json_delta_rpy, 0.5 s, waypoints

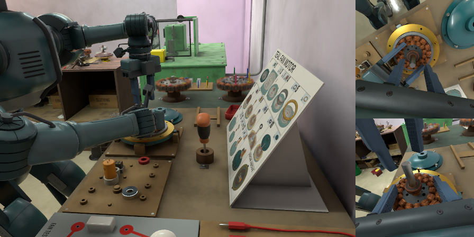R 390 48 66, -20 92 -35, 98 21 0, 78. L 387 57 136, 0 0 -100, 64 77 0, 43. Base. Camera 616 -746 386, -15 92 -36, 99 14 -5

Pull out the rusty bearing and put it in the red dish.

{"right": {"position": {"x": -0.6, "y": -2.1, "z": -14.6}, "rotation": {"roll": -2.1, "pitch": 0.0, "yaw": 0.0}}, "left": {"position": {"x": -0.9, "y": -4.8, "z": -63.2}, "rotation": {"roll": -0.1, "pitch": 0.1, "yaw": 0.0}}}
